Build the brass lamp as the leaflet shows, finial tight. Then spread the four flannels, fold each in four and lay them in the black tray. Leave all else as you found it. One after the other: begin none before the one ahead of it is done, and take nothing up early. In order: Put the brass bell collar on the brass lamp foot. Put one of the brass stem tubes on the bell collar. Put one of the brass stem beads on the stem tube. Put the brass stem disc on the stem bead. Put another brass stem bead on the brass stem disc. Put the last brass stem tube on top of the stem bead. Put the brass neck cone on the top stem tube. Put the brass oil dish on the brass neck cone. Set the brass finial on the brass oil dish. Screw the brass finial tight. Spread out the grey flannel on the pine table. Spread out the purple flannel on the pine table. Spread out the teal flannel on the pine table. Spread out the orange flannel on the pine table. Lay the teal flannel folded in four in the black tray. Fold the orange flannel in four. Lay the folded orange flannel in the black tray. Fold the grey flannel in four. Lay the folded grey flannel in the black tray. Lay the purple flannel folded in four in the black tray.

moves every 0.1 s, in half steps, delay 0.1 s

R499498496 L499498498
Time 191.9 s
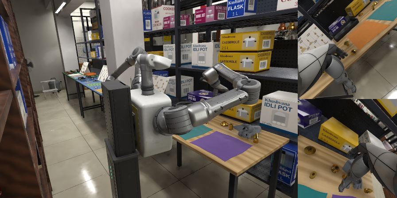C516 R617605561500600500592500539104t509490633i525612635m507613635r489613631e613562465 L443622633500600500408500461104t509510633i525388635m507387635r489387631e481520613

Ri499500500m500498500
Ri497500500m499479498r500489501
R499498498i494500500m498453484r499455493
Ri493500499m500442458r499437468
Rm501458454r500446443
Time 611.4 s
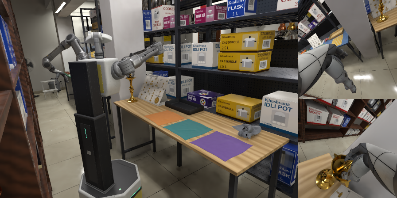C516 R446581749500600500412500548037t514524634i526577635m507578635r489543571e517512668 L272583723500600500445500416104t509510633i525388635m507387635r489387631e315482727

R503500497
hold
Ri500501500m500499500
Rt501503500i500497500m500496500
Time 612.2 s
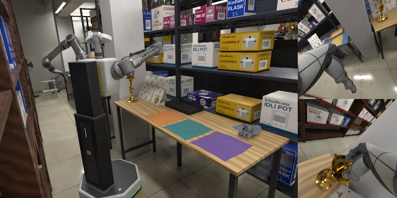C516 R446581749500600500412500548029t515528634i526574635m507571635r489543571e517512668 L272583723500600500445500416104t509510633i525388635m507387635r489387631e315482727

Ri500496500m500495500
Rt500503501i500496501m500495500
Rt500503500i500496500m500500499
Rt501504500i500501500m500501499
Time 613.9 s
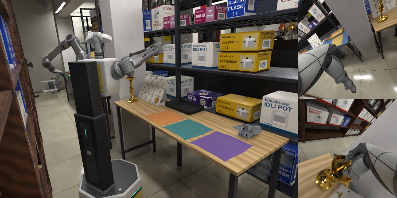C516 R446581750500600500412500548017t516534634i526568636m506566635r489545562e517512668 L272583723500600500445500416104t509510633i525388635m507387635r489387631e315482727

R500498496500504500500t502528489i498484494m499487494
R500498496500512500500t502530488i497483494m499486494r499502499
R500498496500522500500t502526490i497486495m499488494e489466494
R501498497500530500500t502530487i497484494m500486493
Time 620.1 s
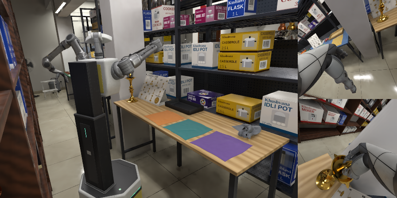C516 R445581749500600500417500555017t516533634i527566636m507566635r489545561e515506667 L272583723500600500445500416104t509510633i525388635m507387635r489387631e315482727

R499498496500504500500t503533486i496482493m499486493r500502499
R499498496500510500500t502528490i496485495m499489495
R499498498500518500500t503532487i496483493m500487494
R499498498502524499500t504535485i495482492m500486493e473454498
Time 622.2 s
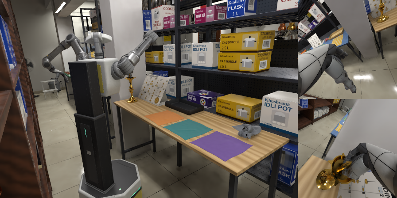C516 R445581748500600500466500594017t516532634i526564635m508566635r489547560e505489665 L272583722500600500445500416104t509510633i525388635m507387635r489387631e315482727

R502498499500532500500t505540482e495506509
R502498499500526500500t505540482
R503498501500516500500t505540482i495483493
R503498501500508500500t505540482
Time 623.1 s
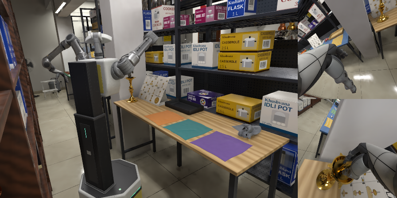C516 R444581748500600500485500599017t516532634i526564635m508567635r489547560e505490666 L272583722500600500445500416104t509510633i525388635m507387635r489387631e315482727

R504498499500520500500t506540482
R504498499500526500500t506540482
R504498500501530497500t506540482m497482492
R506498500501532497500t506539482m497481491
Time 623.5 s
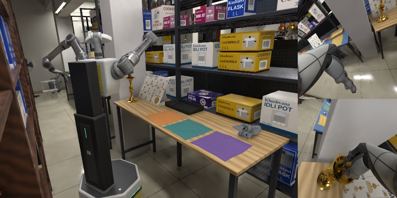C516 R444581749500600500502500600016t516533634i525562635m508568635r489547560e502490667 L272583722500600500445500416104t509510633i525388635m507387635r489387631e315482727

R508498499500528500500t506539482i497485494e475492512
R510498498500522500500t505537483m500480491
R507498495499514498500t505536483m501479490
R506498493499508498500t505536483
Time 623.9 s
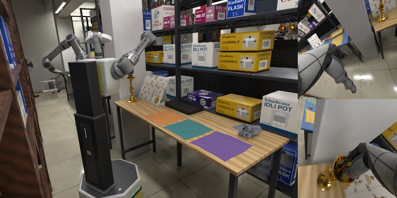C516 R444581749500600501517500599014t516535634i526562635m507569635r489547560e499489669 L272583723500600500445500416104t509510633i525388635m507387635r489387631e315482727

Rt505536483m498478490
Rt504536483
Rt504535483
R507498495500506500500t504535483
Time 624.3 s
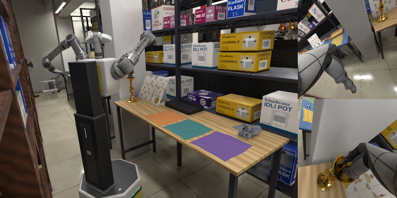C516 R444581749500600501518499598014t516536634i526562635m505570635r489547560e499488669 L272583723500600500445500416104t509510633i525388635m507387635r489387631e315482727

R507498495500512500500t504535483m500477489
R507498495499520498500t504535483
R505498496497526499500t504534484
R502498495498530501500t503534484i497487494m502476489
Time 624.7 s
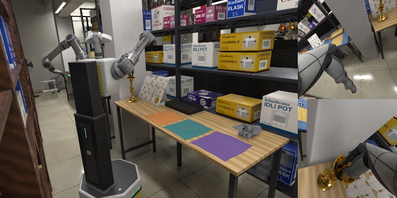C516 R444581749500600500530500596012t516537633i525559634m503570636r489547560e496488670 L272583723500600500445500416104t509510633i525388635m507387635r489387631e315482727

R503498492500532500500t503533484i498489495m503475488
R505498491499532498500t502530486i499495498m503473487e465494514
R503498492497532499500t501529486i499496498e462494513
R504498494498528501500t501528487m497472486
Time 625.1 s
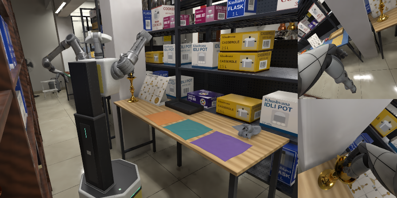C516 R444581749500600501551500586000t518547630i524556633m501566634r489547560e490486672 L272583723500600500445500416104t509510633i525388635m507387635r489387631e315482727

R503500492500520500500t502525487i498488495m504481492
R503500490499512498500t502522489m505487495
Rt502521489i497484493
Rt502521489i496483493m501489495
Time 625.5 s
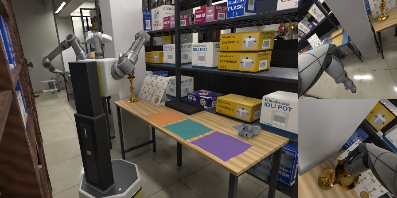C516 R445581749500600501559499581000t519552629i526559634m506557632r489547560e487486673 L272583723500600500445500416104t509510633i525388635m507387635r489387631e315482727

Rt502522488i495482493m500488494
Rt502522488
Rt502522488i496481492m499488494
Rt501516492i501484494m499492496r500499501
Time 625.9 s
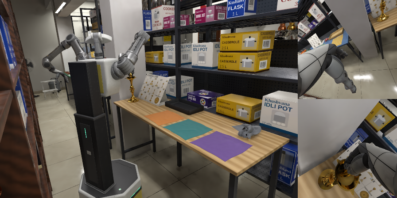C516 R445581749500600501559499581000t519552630i522560635m506556632r489547560e487486673 L272583723500600500445500416104t509510633i525388635m507387635r489387631e315482727

Rt497495501i503499498m500507501r500499502
Rt494471505i501518500m501523503r500498507
Rt494466505i501519501m501521503r500498506
Rt494464503i501517501m501521502r500498506
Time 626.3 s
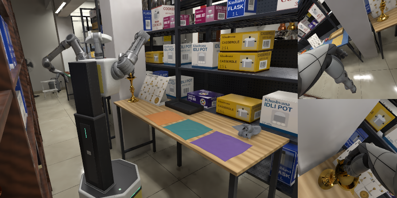C516 R445580749500600500559500581015t517540632i525568634m507574635r489546564e487486673 L272583723500600500445500416104t509510633i525388635m507387635r489387631e315482727

Rt494466501i501520501m500510501r500499506
R502502495t497481499i500513500m500505500r500498507
Rt499491499i500505500r500499504
Ri500499500r500499501
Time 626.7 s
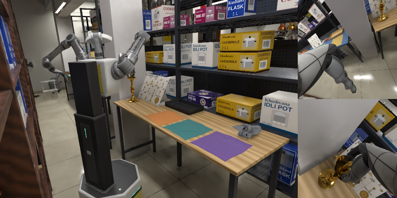C516 R445581749500600500559500581051t513517633i526586635m507584635r489543572e487486673 L272583723500600500445500416104t509510633i525388635m507387635r489387631e315482727

Rt499493501
hold
Ri500499500
hold
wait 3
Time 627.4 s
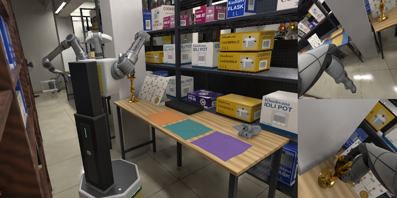C516 R445581749500600500559500581049t513518634i526584635m507583635r489543572e487486673 L272583723500600500445500416104t509510633i525388635m507387635r489387631e315482727

hold
Rt499492501
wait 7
R500484494
R504464494
R507440495t500499500e497468477
R509422494t501506500e497460471
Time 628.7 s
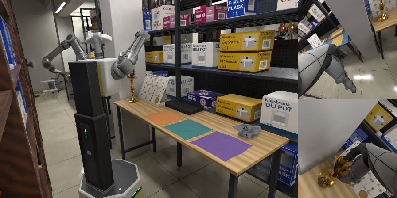C516 R445576749500600500559500581057t512511635i526584635m507583635r489543572e487482670 L272583723500600500445500416104t509510633i525388635m507387635r489387631e315482727

R510418492e503462469
R516426487t501505499e510468466
R531448470500496500500e529474459
R549468455500490500500e549482450
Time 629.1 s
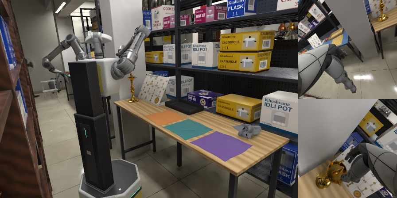C516 R448560747500600501559500581050t513517634i526584635m507583635r489543572e491474661 L272583723500600500445500416104t509510633i525388635m507387635r489387631e315482727

R561484448498490501500e561490448
R567496448498490501500e564498449
R568504449500490500500e564506449
R568508449500490500500e563510447
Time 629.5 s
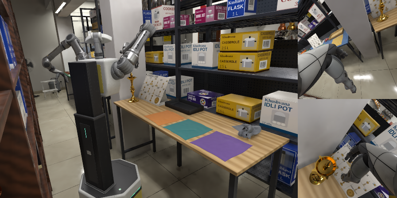C516 R462557736500600500552500585050t513518634i526584635m507583635r489543572e505473649 L272583722500600500445500416104t509510633i525388635m507387635r489387631e315482727

R568510449498492501500e562514443
R568510449498492501500e559516442
R570512449500492500500e557520439
R570510449500492500500e554520436
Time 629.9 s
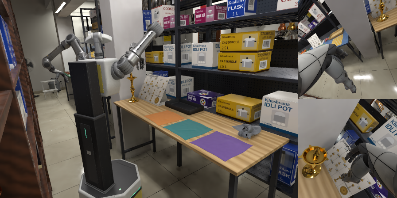C516 R477560726500600500546500589050t513518634i526584635m507583635r489543572e519477634 L272583723500600500445500416104t509510633i525388635m507387635r489387631e315482727

R570510449500490500500e551524433
R569510451500490500500e546524432
R569510451500492500500
R568510449500492500500
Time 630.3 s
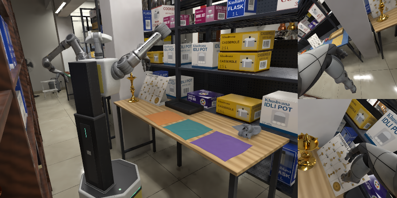C516 R492562715500600501540500592050t513518634i526584635m507583635r489543572e530482618 L272583723500600500445500416104t509510633i525388635m507387635r489387631e315482727

R568510449498492501500
R567510452498492501500
R555508461499494498500
R540506471499494498500e507512458
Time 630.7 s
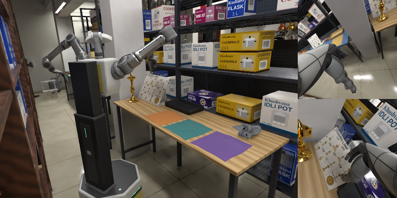C516 R507565705499600500534500594050t513518634i526584635m507583635r489543572e537489602 L272583722500600500445500416104t509510633i525388635m507387635r489387631e315482727

R519502484
R504498494500500500500
hold
R501500497
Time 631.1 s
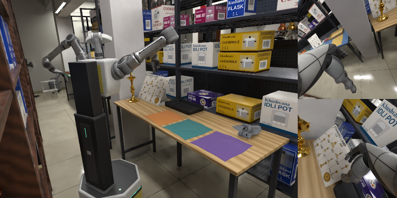C516 R510565703500600500532500595050t513518634i526584635m507583635r489543572e537489599 L272583723500600500445500416104t509510633i525388635m507387635r489387631e315482727

hold
B499497499
B498491497
B496484494
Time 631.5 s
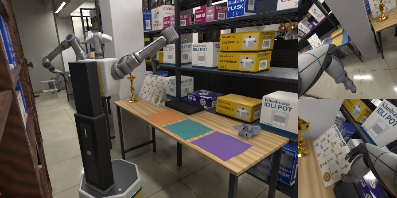C516 R511565702500600500532500595050t513518634i526584635m507583635r489543572e538489597 L272584722500600500445500416104t509510633i525388635m507387635r489387631e317482726

B494478492
B492472490
B491466488
B489461486
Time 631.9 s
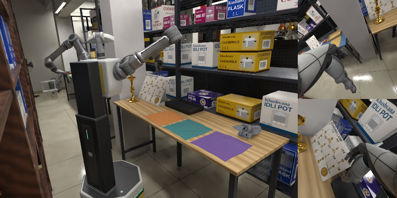C516 R521565690500600500535500594050t513518634i526584635m507583635r489543572e546489583 L283583717500600500443500418104t509510633i525388635m507387635r489387631e328482719

B487456484
R500498496 B486451482
B485447480
B484443479
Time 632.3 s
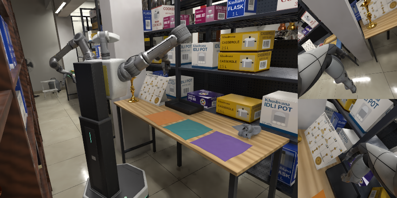C516 R538565668500600500540500592050t513518634i526584635m507583635r489543572e558489558 L302583707500600500439500421104t509510633i525388635m507387635r489387631e348482706

B483439478
B482436477
B481434476
B480433475
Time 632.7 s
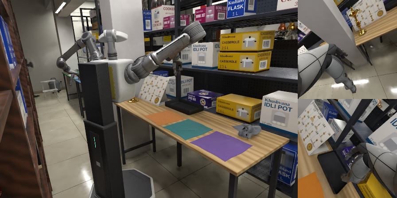C516 R560565636500600500546500589050t513518634i526584635m507583635r489543572e572489525 L327583691500600500433500425104t509510633i525388635m507387635r489387631e374482686

B480432475
B480431475
B480431475
B480432475
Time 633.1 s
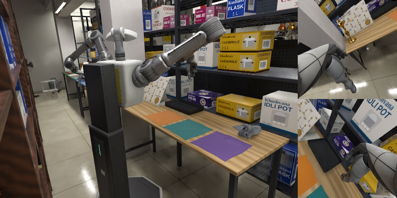C516 R581565599500600500553500585050t513518634i526584635m507583635r489543572e585489487 L353583672500600500428500431104t509510633i525388635m507387635r489387631e399482663

B481433475
B482435476
B482437477
B482440478
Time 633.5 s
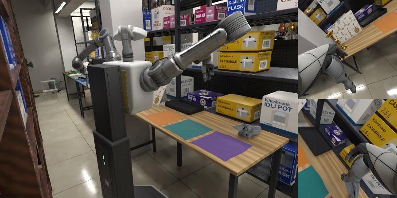C516 R599565561500600500559500581050t513518634i526584635m507583635r489543572e595489450 L378583651500600500423500436104t509510633i525388635m507387635r489387631e423482640

B484444479
B485448481
B486452483
B488457484
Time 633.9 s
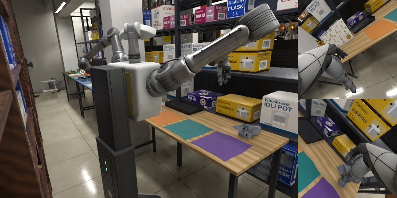C516 R612565529500600500564500577050t513518634i526584635m507583635r489543572e600489420 L396583633500600500419500441104t509510633i525388635m507387635r489387631e440482620

B490462486
B491468488
B493473490
B495479493
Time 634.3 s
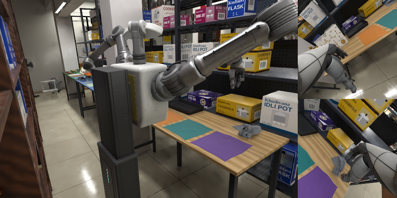C516 R619565508500600500567500574050t513518634i526584635m507583635r489543572e603489401 L408583620500600500417500445104t509510633i525388635m507387635r489387631e450482606

B496486495
B498493497
hold
hold
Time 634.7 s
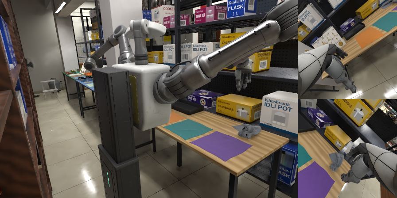C516 R622565500500600500568500573050t513518634i526584635m507583635r489543572e604489396 L412583616500600500416500446104t509510633i525388635m507387635r489387631e453482603

hold
hold
hold
hold
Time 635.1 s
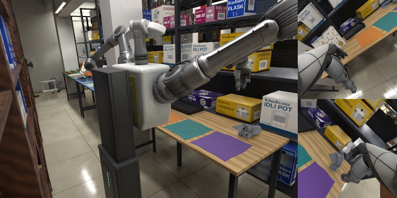C516 R621565501500600500568500573050t513518634i526584635m507583635r489543572e604489396 L412583616500600500416500446104t509510633i525388635m507387635r489387631e453482603

L499494498500498500500
L501486504501494502500
L504472509500486506500e541494501
L505458513502478510500e564496505
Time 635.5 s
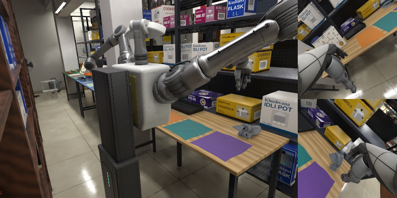C516 R621565501500600500568500573050t513518634i526584635m507583635r489543572e604489396 L412581617499600500418499443104t509510633i525388635m507387635r489387631e457481603

L512446519505472513500e583498504
L521438526508468514500e601504501
L530432533510466515500e620516500
L541430540515464516500e635530498
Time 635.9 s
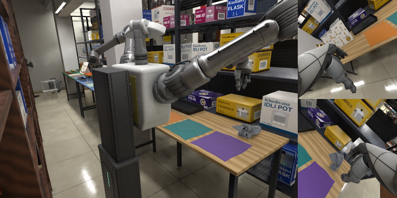C516 R621565501500600500568500573050t513518634i526584635m507583635r489543572e604489396 L415569623488599502433494426104t509510633i525388635m507387635r489387631e478482603

L554432545521466515500e644548495
L569438548525470514500e649570491
L582448549528474511500e646590483
L594462547531480507500e640606475
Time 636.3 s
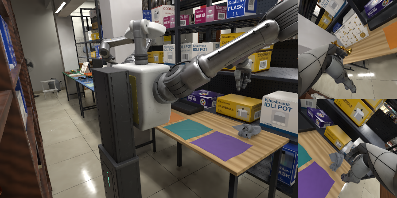C516 R621565501500600500568500573050t513518634i526584635m507583635r489543572e604489396 L428555634475596513454501411104t509510633i525388635m507387635r489387631e510497601

L603474543532486505500e631626467
L607488537530494501500e616634461
L611504529527500498500e597634451
L607516520524504495500e579630445
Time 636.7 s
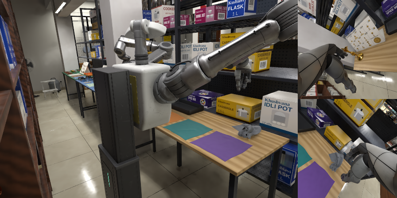C516 R622565501500600500568500573050t513518634i526584635m507583635r489543572e603489396 L451550644470590532462520410104t509510633i525388635m507387635r489387631e535525592

L599522510519508493500e562624445
L588526504514510492500e545606446
L573528499512510491500e532592451
L554526496508510493500e521574461
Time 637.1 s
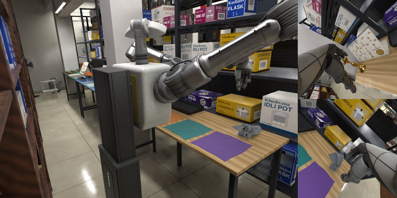C516 R621565501500600500568500573050t513518634i526584635m507583635r489543572e603489396 L473555647476586545459533415104t509510633i525388635m507387635r489387631e546548581

L537518496504508494500e516546470
L518508497e508526482
L504502499
hold
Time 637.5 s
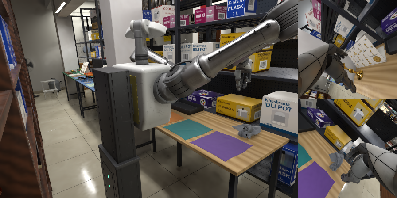C516 R621565501500600500568500573050t513518634i526584635m507583635r489543572e603489396 L480559647481585549456537418104t509510633i525388635m507387635r489387631e547555577

hold
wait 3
L497498497
L495498498
hold
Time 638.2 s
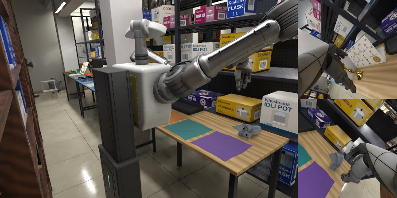C516 R621565501500600500568500573050t513518634i526584635m507583635r489543572e603489396 L480559647481585548456537418104t509510633i525388635m507387635r489387631e547555578

hold
hold
L497498499e494522502
Le486550508
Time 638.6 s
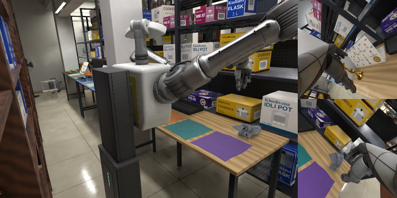C516 R621565501500600500568500573050t513518634i526584635m507583635r489543572e603489396 L480558647481585549456537418104t509510633i525388635m507387635r489387631e546556578

Le475566514
Le470570516
L502500499t500498501i500502501m500502500r500502500e472564511
L520500496502504495500t501495501i500505501m500506500r500506500e494536490
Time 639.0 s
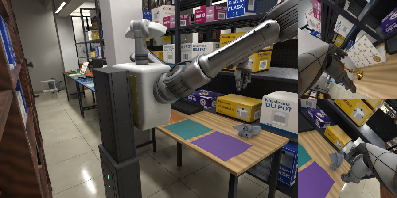C516 R621565501500600500568500573050t513518634i526584635m507583635r489543572e603489396 L480558647481585548456537418104t509510633i525388635m507388635r489387631e540570582

L540502493504510490500t501492500i500509500m500509500r500509500
L565502489504514483500t502490500i500508499m500510500r500510500
L582504491505518481500t502490500m500510500r500510500
L591504490505520481500t502490500i500505499m500511500r500510500
